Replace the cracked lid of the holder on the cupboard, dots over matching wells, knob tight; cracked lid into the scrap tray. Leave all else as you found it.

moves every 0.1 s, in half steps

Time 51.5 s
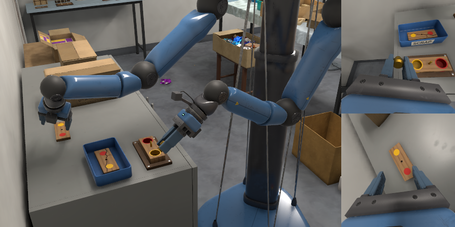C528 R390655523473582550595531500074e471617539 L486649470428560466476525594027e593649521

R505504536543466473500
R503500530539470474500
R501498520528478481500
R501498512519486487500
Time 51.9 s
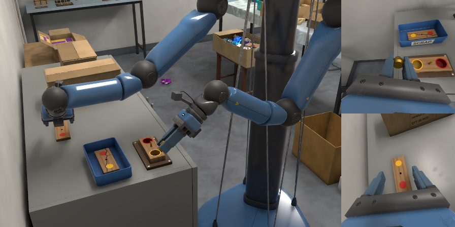C528 R391656530474569567595507530074e471616538 L486649470428560466476525594027e593649521

R501498506
R502498501501498498500
hold
hold
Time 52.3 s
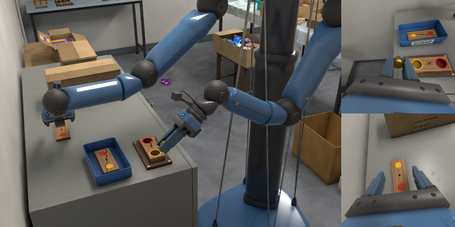C528 R391655531474567570594500535074e471616538 L486649470428560466476525594027e593649521

hold
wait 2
R499512502500500500491
R499526502
R499534502
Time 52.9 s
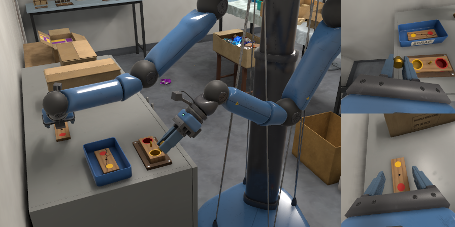C528 R391658532474567570594500535074e471616538 L486649470428560466476525594027e593649521

R499536502
R499532502
R500522502
R500510502
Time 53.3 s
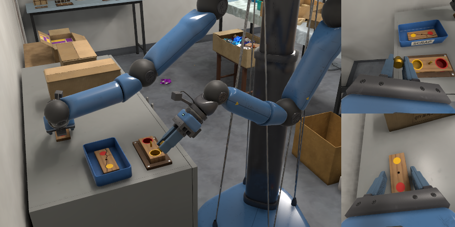C528 R391665532474566570594500535065e470614538 L485649470428560466476525594027e593649521

hold
R500500500
R502500500500500500473
hold
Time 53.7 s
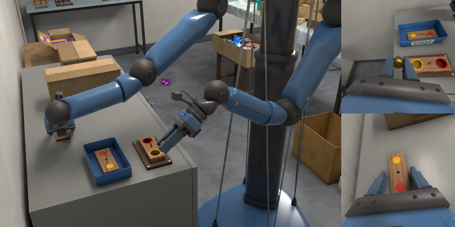C528 R391666532474566570594500535065e470614538 L486649470428560466476525594027e593649521

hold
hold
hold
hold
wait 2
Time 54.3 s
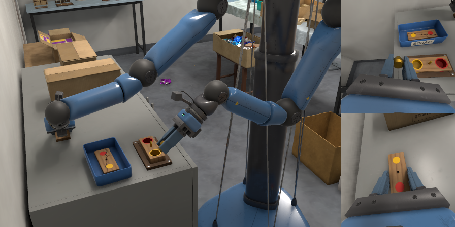C528 R391666532474566570594500535049e470615538 L486649470428560466476525594027e593649521

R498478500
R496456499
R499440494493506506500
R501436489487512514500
